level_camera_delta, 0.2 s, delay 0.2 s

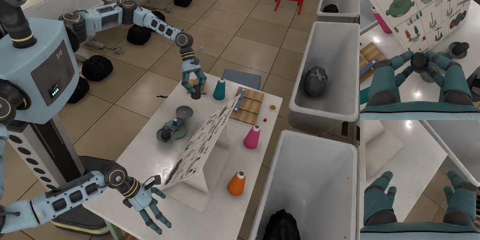R -38 811 319, 61 77 -18, 18 -36 -92, 106, tips 18 -61 131, 19 61 131, -19 61 131, -19 -61 131. L 95 741 855, 26 73 -63, -93 0 -38, 21, tips 19 18 130, 19 -19 130, -19 -22 131, -19 20 131. Base. Camera 942, 2 74 67, 100 -3 0

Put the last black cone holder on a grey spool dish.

Ri500500500m500500500 L463568477500478501485t500491497i500515495m500516495r500484495 B500500500
